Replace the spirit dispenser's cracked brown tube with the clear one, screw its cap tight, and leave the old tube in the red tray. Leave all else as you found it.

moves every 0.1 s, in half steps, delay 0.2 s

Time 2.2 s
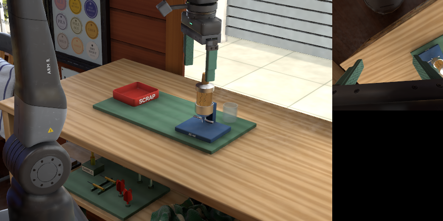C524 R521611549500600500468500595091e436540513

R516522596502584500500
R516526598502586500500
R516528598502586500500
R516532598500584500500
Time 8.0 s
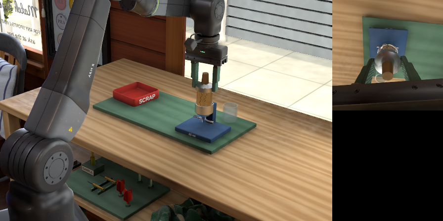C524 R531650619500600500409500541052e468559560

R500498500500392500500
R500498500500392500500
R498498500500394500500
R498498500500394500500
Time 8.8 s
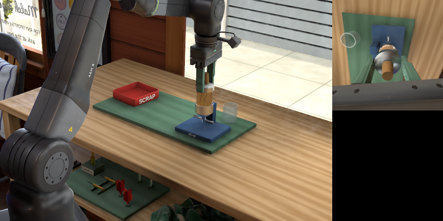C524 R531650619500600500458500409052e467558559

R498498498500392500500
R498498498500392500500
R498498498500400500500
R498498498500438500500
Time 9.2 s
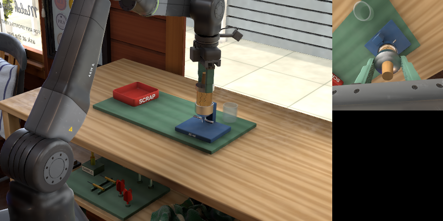C524 R531650619500600500535500406052e467558559

R498498498500476500500
hold
hold
R498498496500500500513
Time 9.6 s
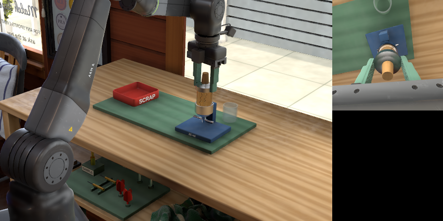C524 R531650619500600500567500426052e467558559

hold
R498498496500502500500
R498498496500510500500
R498498498500548500500
R500498498500588500500
R500498498500608500500
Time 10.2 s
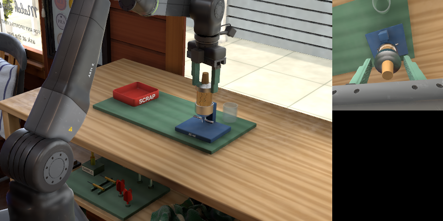C524 R531650619500600500565500424065e467558559

R500498498500614500500
R498498498500614500500
R498498498500614500500
R500498496500614500500
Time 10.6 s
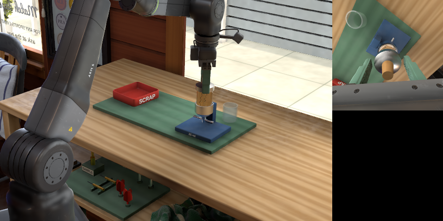C524 R531650619500600500488500401065e467558559

R500498498500614500500
R500500498500614500500
R498500498500614500500
R498498496500614500500
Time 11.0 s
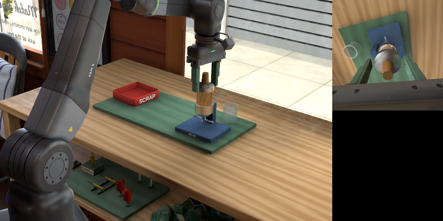C524 R531650619500600500418500442065e467558559

R498498498500614500500
R500498498502614500500
R500498498502614500500
R498498496500614500500
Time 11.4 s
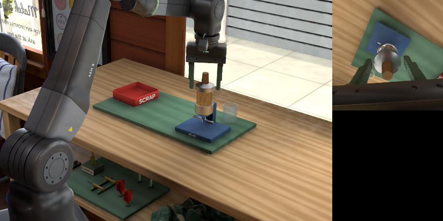C524 R531650619500600499401500511065e468559560

R498498498500614500500
R500498498500614500500
R500498498500614500500
R498498498500614500500
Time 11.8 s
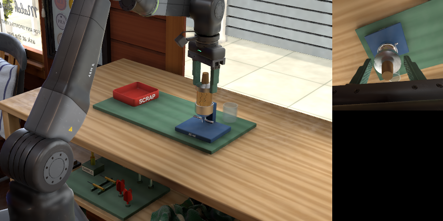C524 R531650619500600500442500581065e467558559

R498498498502606500460
R500498496502568500460
R500498496500526500460
R498498498500504500460
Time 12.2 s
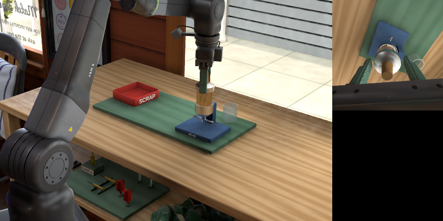C524 R531650619500600500519500598065e467558559

R498498498500498500490
R498498498500498500490
R498498498500492500490
R498498498500454500500
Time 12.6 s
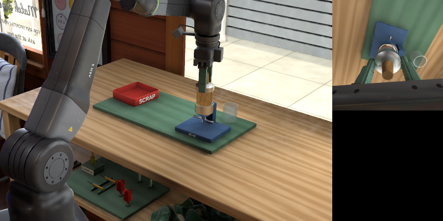C524 R531650619500600500530500595052e467558559

R498498498500412500500
R498498498500390500500
R498498498500386500500
R498498498500386500500
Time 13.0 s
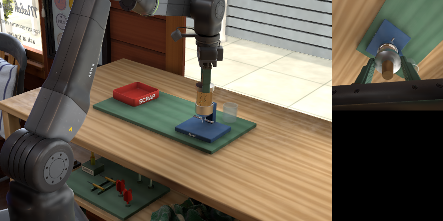C524 R531650619500600500488500599052e467558559

R498498498500386500500
R498498498500386500500
R498498498500386500500
R498498498500386500500
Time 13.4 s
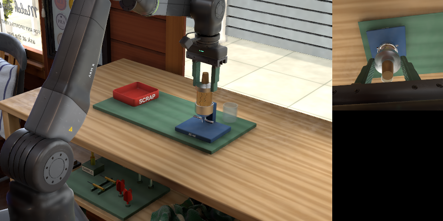C524 R531650619500600500418500558052e468558559

R500498498500386500500
R500498498500386500500
R500498498500386500500
R500498498500386500500
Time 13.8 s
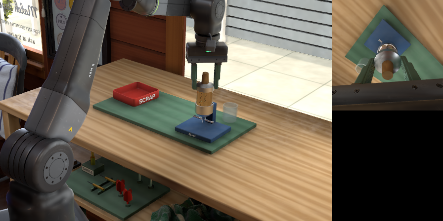C524 R531650619500600500402500478052e468558559

R500498498500384500500
R500498498500384500500
R500498498500386500500
R500498498500386500500
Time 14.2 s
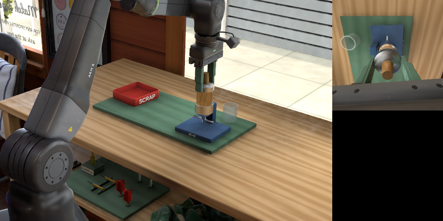C524 R531650619500600500442500418052e468559560

R500498498500386500500
R500498498500386500500
R500498498500394500513
R500498498500432500500
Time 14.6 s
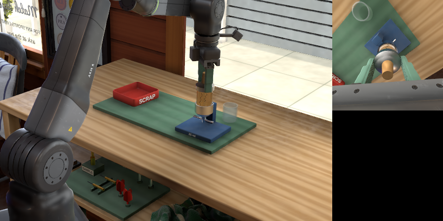C524 R531650619500600500532500405052e467558559

hold
hold
R500498498500508500500
R498498498500548500500
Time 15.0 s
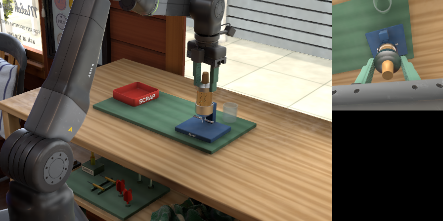C524 R531650619500600500567500426060e467558559

R498498498502590500500
R498498498502610500500
R500498496500614500500
R500498496500614500500
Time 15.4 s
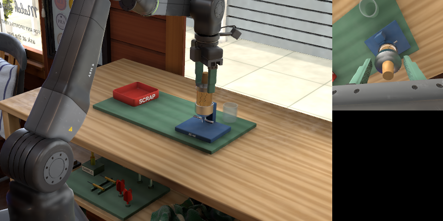C524 R531650619500600500529500404065e467558559

R498498498500614500500
R498498498500614500500
R498498498500614500500
R500500498500614500500
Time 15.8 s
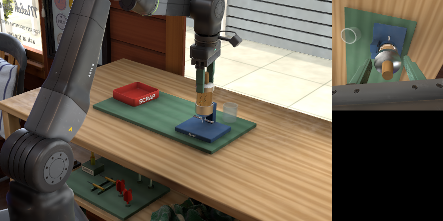C524 R531649619500600500458500409065e467558559

R500498498500614500500
R500498498500614500500
R498498496500614500500
R498498496500614500500
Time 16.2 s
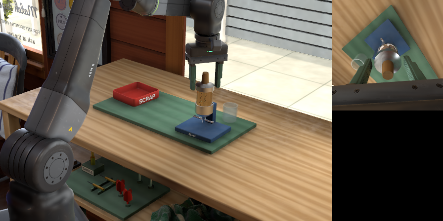C524 R531649619500600500402500481065e467558559

R498498498500614500500
R500498498502614500500
R500500498502614500500
R500498498500614500500
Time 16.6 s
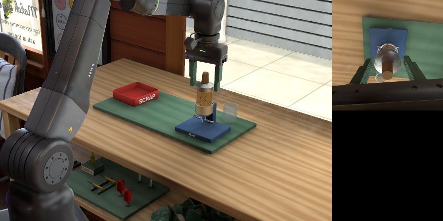C524 R531649619500600499420500560065e467558560

R498498498500614500500
R498498498500614500500
R498498496502614500500
R500498498502614500500
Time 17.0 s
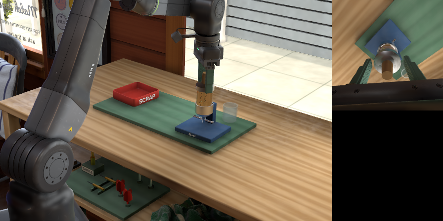C524 R531650619500600500491500600065e467558559

R500498498500606500460
R500500498500566500460
R498500498500524500460
R498498496500504500460
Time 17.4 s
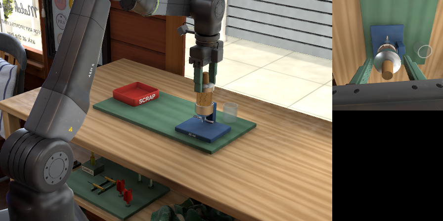C524 R531650619500600500563500578065e467558559

R500498498500500500490
R500498498500500500490
R500498498500500500490
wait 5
R498498498500452500500
R498496498500406500500
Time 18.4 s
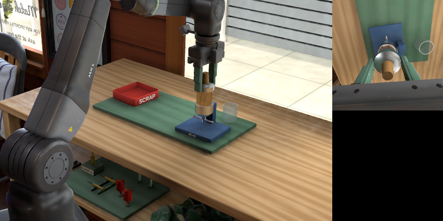C524 R531650619500600500567500575052e468558559

R498496498500388500500
R498496498500388500500
R500496498500386500500
R500496498500386500500
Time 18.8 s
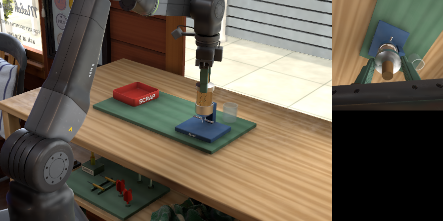C524 R531650619500600500509500600052e467558559

R500496498500386500500
R500496498500386500500
R500496498500386500500
R500496498500386500500
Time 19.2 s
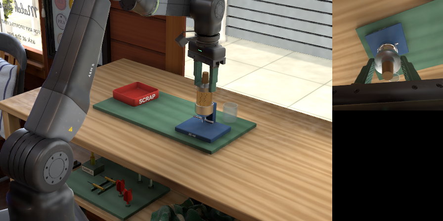C524 R531650619500600500432500574052e467558559

R500496498500386500500
R500496498500384500500
R500496498500384500500
R500496498500386500500
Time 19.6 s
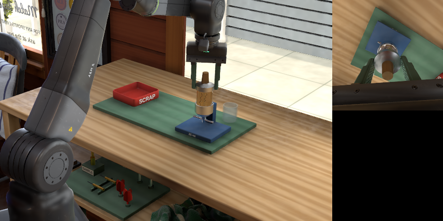C524 R531650619500600500400500499052e467558559

R500496498500386500500
R500496498500386500500
R500496498500386500500
R500496498500386500500
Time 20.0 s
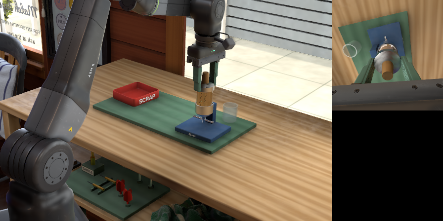C524 R531650619500600500434500425052e468558559

R500496498500386500500
R500496498500386500500
R500496498500386500500
R500496498500394498512
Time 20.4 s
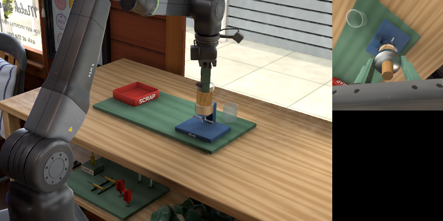C524 R531650619500600500511500401052e468558559

R500496498500432498500
R500496498500474500500
hold
R498500498500508500500
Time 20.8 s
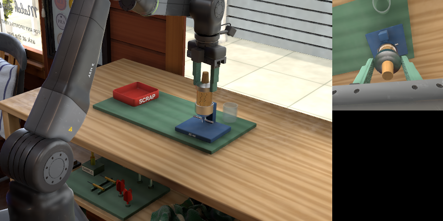C524 R531649619500600500567500425064e467558559

R498500498500548500500
R498498496500588500500
R498498496500610500500
R498498496500614500500
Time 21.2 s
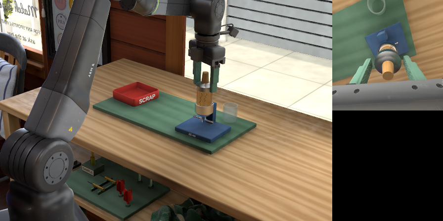C524 R531649619500600500556500417064e467558559

R500498498500614500500
R500498498500614500500
R500498498500614500500
R498498498500612500500
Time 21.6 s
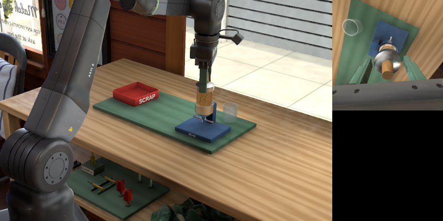C524 R531649619500600500468500405064e467558559

R498498498500612500500
R498498498500614500500
R500498498500614500500
R500498498500614500500
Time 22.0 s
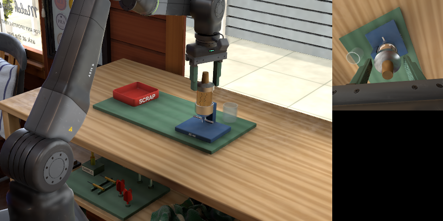C524 R531649619500600500409500460064e467558559

R500500496500614500500
R498500496500614500500
R498498498500614500500
R498498498500614500500
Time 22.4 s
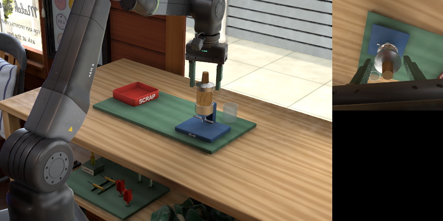C524 R531649619500600500409500541064e468558559

R500498498500612500500
R500498498500612500500
R500498498500614500500
R498498498502614500500
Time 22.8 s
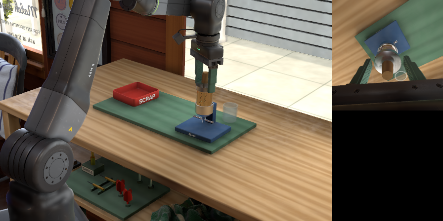C524 R531649619500600500459500591064e468558559

R498498498502614498500
R498498496500606500460
R500498498500568500460
R500498498500526500460
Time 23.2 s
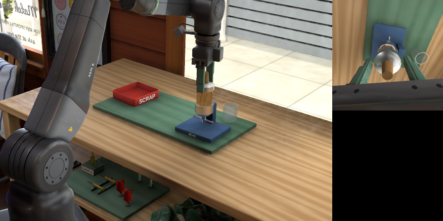C524 R531649619500600500549500587064e467558559

R498498498500502500460
R500498498500498500490
R500498498500498500490
R500498498500492500490
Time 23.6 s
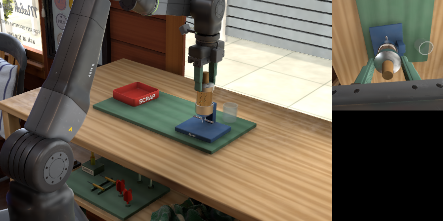C524 R531649619500600500565500576053e467558559

R500498498500454500500
R498498498500412500500
R498498498500390500500
R498498498500386500500
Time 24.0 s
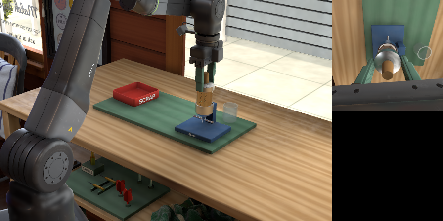C524 R531649619500600500554500584053e467558559

R498498498500386500500
R500498498500386500500
R500498498500386500500
R500498498500386500500
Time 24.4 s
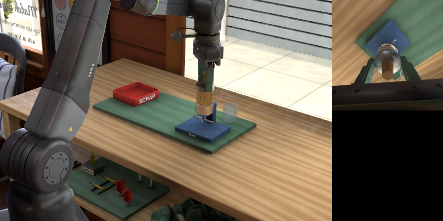C524 R531649619500600500466500594053e467558559

R500498498500386500500
R500498498500386500500
R498498498500386500500
R498498498500388500500
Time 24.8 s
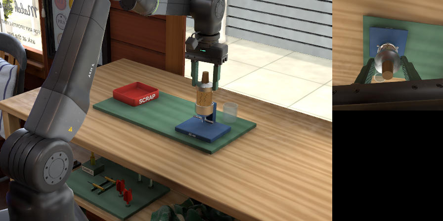C524 R531649619500600500412500548053e467558559

R500498498500388500500
R500498498500386500500
R500498498500386500500
R500498498500386500500
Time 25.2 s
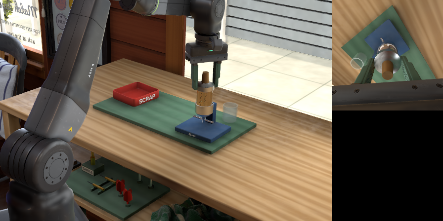C524 R531649619500600500409500458053e467558559

R500496498500386500500
R500496498500386500500
R500494498500386500500
R500494498500386500500
